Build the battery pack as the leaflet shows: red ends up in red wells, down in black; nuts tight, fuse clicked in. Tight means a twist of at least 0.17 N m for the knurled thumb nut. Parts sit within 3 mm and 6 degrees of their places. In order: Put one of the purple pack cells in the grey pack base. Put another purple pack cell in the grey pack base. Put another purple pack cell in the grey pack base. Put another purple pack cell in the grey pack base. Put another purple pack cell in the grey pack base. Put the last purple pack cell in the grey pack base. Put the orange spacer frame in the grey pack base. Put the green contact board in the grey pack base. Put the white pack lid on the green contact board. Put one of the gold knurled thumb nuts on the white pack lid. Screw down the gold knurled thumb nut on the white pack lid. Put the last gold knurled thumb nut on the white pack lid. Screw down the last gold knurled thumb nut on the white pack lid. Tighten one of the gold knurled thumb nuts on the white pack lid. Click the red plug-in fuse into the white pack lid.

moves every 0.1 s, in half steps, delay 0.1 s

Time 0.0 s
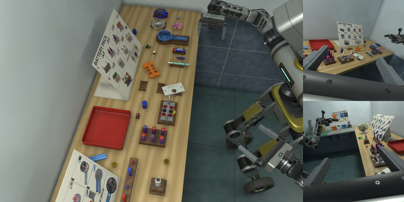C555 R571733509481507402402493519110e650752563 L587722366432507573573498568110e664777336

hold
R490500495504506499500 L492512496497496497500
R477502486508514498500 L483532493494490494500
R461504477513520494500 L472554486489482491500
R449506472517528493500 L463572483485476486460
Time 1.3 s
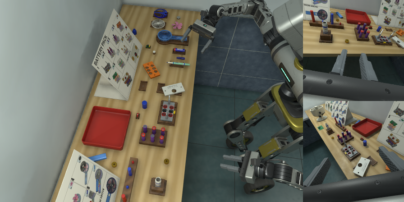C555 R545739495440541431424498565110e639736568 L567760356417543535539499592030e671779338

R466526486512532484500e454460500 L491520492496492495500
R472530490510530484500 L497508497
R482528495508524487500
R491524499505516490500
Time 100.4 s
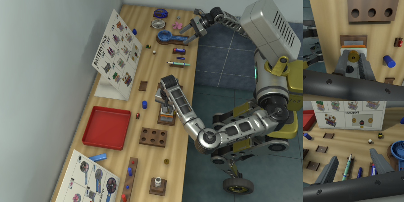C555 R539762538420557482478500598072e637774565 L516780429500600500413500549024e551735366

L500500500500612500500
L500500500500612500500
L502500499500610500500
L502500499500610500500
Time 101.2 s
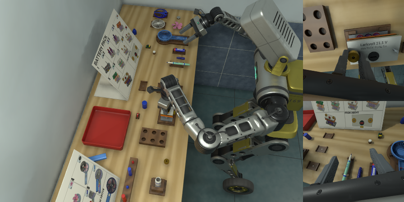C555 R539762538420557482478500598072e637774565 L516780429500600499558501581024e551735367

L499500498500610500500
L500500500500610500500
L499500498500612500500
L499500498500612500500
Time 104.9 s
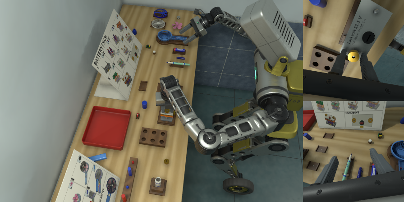C555 R539762538420557482478500598072e637774566 L516780429500600500599500514032e551735366

L500500500500390500500e498494501
L500500500500388500500
L500500500500388500500
L500500500500388500500
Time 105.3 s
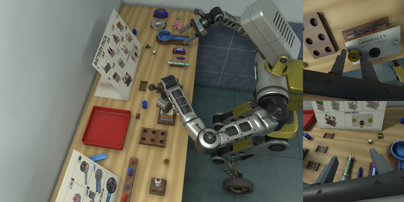C555 R539762538420557482478500598072e637774566 L516780429500600500565500576032e551735366

L500500500500388500500
L500500500500390500500
L500500500499390498500
L500500500499388498500
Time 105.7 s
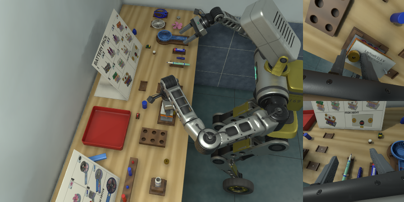C555 R539762538420557482478500598072e637774565 L516780429500600500476500597032e551735366

L500500500500388500500
L500500500498390501500e499494498
L500500500500390500500
L501500502500388500500
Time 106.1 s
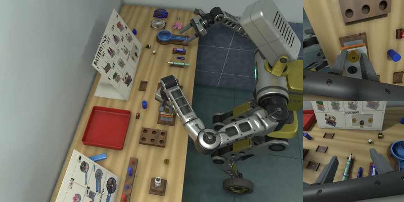C555 R539762537420557482478500598072e637774565 L516780429500600500412500548032e551735366

L500500500500394500482
L500500500500432500500
L500500500500472500500
hold
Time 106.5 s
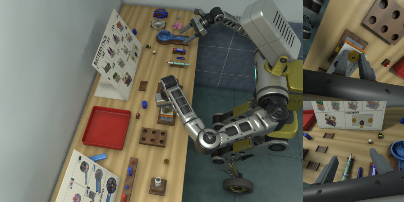C555 R539762538420557482478500598072e637774566 L516780429500600500402500479023e551735366

hold
hold
hold
L500500500500544500500
L500500500500586500500
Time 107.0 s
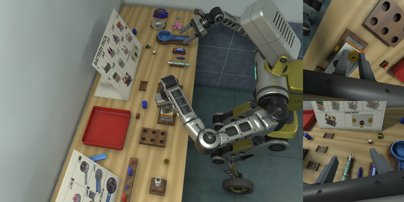C555 R539762538420557482478500598072e637774566 L516780429500600500402500480023e551735366

L500500500500602500500
L500500500500604500500
L500500500500606500500
L500500500500604500500
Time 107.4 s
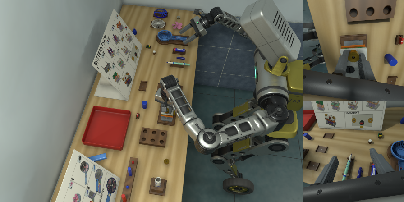C555 R539762538420557482478500598072e637774565 L516780429500600500411500545023e551735366

L500500500500604500500
L500500500500604500500
L500500500500604500500
L500500500500604500500
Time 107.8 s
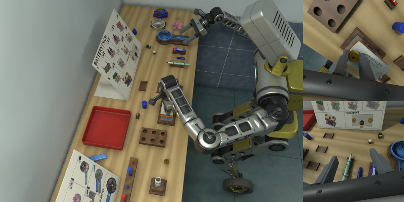C555 R539762538420557482478500598072e637774565 L516780429500600500478500598023e551735367

L500500500500606500500
L500500500500606500500
L500500500500604500500
L499500498500604500500
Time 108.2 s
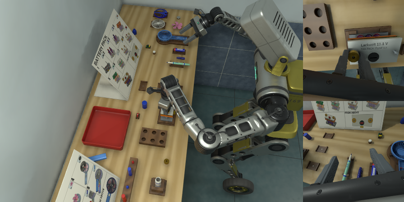C555 R539762537420557482478500598072e637774566 L516780429500600500545501589023e551735367

L499500498500604500500
L500500500500604500500
L500500500500604500500
L500500500500604500500
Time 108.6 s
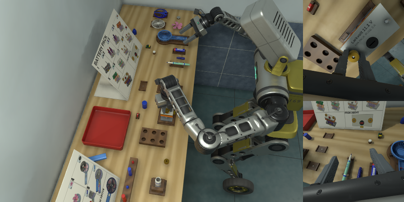C555 R539762538420557482478500598072e637774565 L516780429499600500598501522023e551735366

L499500498500604500500
L499500498500604500500
L499500498500604500500
L500500500500604500500
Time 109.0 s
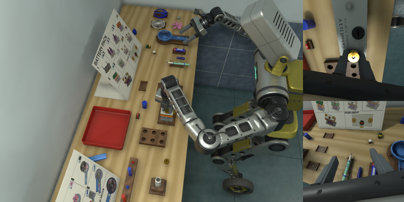C555 R539762538420557482478500598072e637774565 L516780429499600500589501455023e551735366

L500500500500606500500
L500500500500606500500
L500500500500604500500
L500500500500604500500
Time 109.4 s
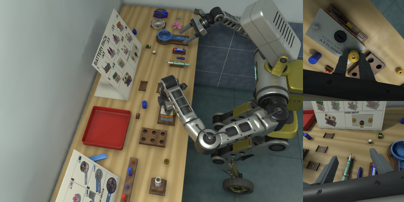C555 R539762538420557482478500598072e637774566 L516780429500600500531500405023e551735366

L500500500500604500500e499494498
L500500500500604500500
L500500500500604500500
L500500500500598500500
